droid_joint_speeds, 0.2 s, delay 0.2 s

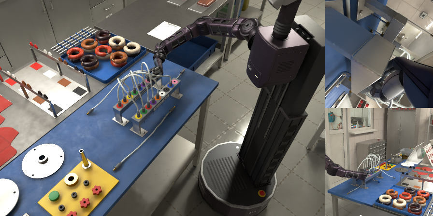R joints 46 63 -65 76 -13 51 -10, 549 -248 119, 88 42 -22, -44 90 -1, 19, tips 11 23 104, 18 55 105, 5 55 105, -8 35 51, -19 34 46. Torso joints 743. Base. Camera 757 845 1077, -17 -66 -73, -97 25 0

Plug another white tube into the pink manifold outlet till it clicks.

[0.20, 0.07, -0.04, 0.12, -0.12, -0.06, 0.27, 0.76, 0.000, 0.000, 0.000, 0.000, 0.000, 0.000, 0.000, 0.000, 0.000, 0.000, 0.001, 0.005, 0.000, 0.000, 0.000, 0.000, 0.000, 0.000, 0.00]
